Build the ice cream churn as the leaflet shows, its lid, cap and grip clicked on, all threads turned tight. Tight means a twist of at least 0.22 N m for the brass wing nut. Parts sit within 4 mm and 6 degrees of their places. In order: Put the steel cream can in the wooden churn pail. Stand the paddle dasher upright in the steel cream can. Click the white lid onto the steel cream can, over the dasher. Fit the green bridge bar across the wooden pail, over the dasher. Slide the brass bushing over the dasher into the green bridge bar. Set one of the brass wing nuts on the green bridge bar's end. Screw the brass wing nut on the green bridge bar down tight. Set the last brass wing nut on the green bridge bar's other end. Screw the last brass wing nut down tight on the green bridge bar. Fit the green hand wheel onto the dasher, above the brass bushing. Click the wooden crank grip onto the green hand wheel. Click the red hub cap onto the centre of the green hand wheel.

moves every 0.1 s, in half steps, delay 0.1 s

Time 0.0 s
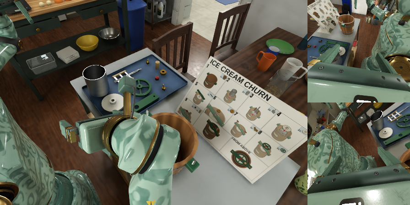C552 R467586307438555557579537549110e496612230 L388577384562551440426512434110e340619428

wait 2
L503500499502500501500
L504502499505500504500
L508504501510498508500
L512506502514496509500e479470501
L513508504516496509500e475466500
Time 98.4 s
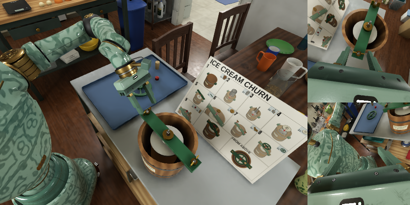C552 R437586261495555584591537481110e405612185 L499616340546578456430501429052e442594425

L487496578512554502500
L485508592512556502500
L483520598512556502500
L482528601514556502500
L482534601514556502500
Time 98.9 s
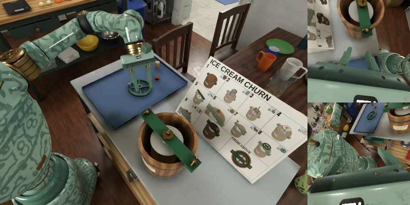C552 R437586261495555584591537481110e405612185 L495618363519583448404505473042e432595434

L484538602514554502500
L483546606515554501500
L483554606515556501500
L483564604516554503500
L483574598516552503500
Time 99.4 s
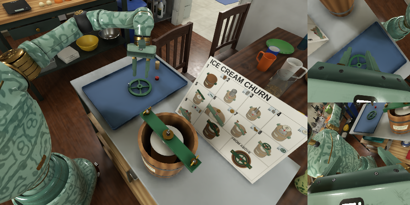C552 R437586261495555584591537481110e405612185 L490630392493589455403505525042e427597438

L486586582514550502500
L490594564512544502500
L493588542510528501500
L496570520
L498538508503504499500
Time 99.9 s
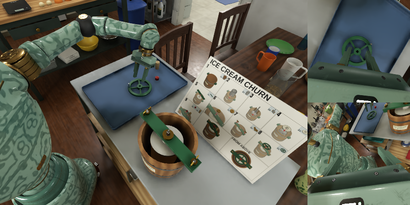C552 R437586261495555584591537481110e405612185 L487653409478593469419500558042e428601438

hold
L498500499
hold
L500504500
L501526498
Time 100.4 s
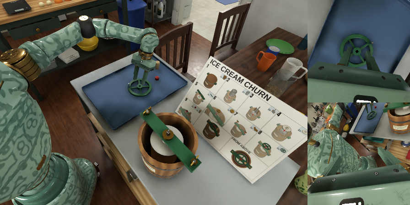C552 R437586261495555584591537481110e405612185 L487657410478593470419500559042e428603438

L499548496e505510497
L499550497
L500536500500500500500
L498518499
hold
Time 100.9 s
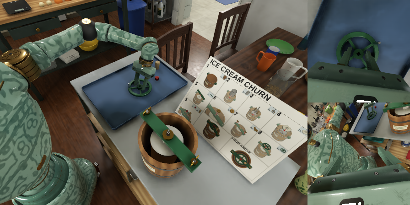C552 R437586261495555584591537481110e405612185 L488667409478593470419500559042e429605437

hold
L499500502500500500460
L499500502500500500460
L497502501500500500471
hold
hold
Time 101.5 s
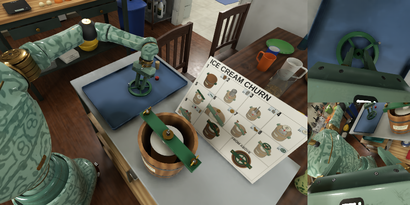C552 R437586261495555584591537481110e405612185 L488667409478593470419500559029e429606438

hold
L498470499
L501438496500496500500
L506410483500484500500
L510396470502472501500
L515396454500460500500
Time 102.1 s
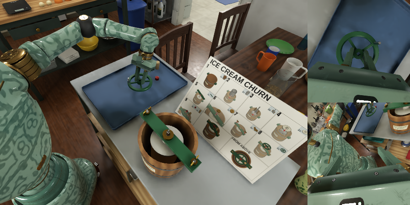C552 R437586261495555584591537481110e405612185 L488653407481593468414500552029e428602438

L520404439500452500500
L524414426500448500500
L528424414498448499500
L528434408498448499500
L528442406500446500500
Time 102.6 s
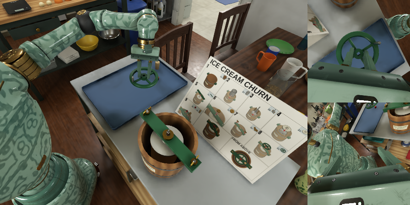C552 R437586261495555584591537481110e405612185 L495629387497593463400499507029e431595435

L528448406500444500500
L530452407499444497500
L530456409499446497500e533474456
L530460409498446499500
L530464409498444499500
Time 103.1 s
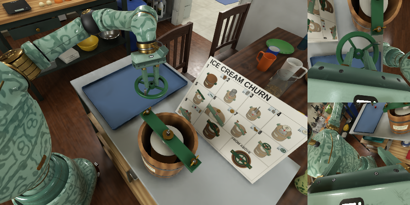C552 R437586261495555584591537481110e405612185 L503615362515593466410499456029e441589424

L530468409501444498500
L530472407501444498500
L528476406501444498500
L527484410501446498500
L527488416501446498500
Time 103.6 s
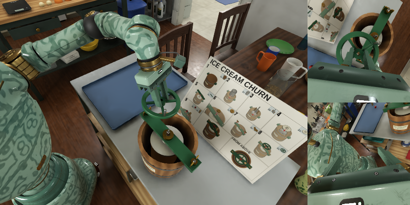C552 R437586261495555584591537481110e405612185 L512608336530593479445499416029e451581403

L525496424499446497500
L521504435499448497500
L515518454501460498500
L509526471501474498500
L504518487500488500500
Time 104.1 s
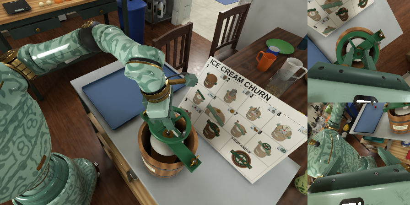C552 R437587261495555584591537481110e405612185 L517609319537593493484498401029e456578379

L501504498500496500500
hold
L497498501
L498500499
L496512501
